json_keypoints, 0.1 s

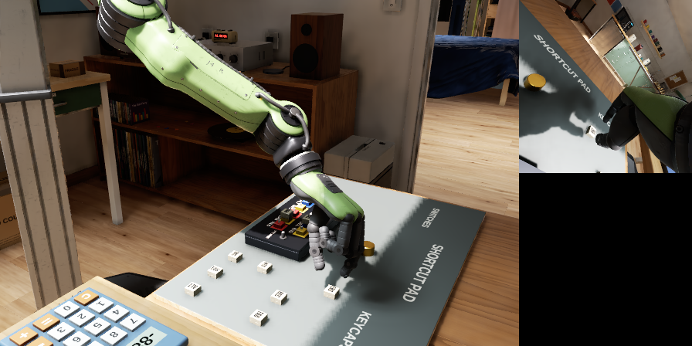R 267 -686 59, -22 -23 -95, 49 -86 10, 13, tips 15 27 124, 15 67 126, 6 43 74, -10 40 66. Base. Camera -91 -1170 445, 41 83 -37, 90 -44 0
{"arm": {"points": [293.6, -658.1, 172.9, 259.2, -671.5, 57.5, 275.7, -700.3, 60.7], "thumb": [15.3, 26.9, 124.5], "index": [15.0, 67.3, 125.7], "middle": [6.4, 43.3, 74.0], "ring": [-9.7, 40.1, 66.1]}, "base": [0.0, 0.0, 0.000]}

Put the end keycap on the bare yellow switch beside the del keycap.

{"arm": {"points": [292.7, -666.0, 157.0, 258.0, -677.5, 41.5, 274.5, -706.3, 44.2], "thumb": [15.4, 26.9, 124.5], "index": [14.9, 66.9, 125.7], "middle": [6.4, 43.4, 73.9], "ring": [-9.7, 40.0, 66.2]}}
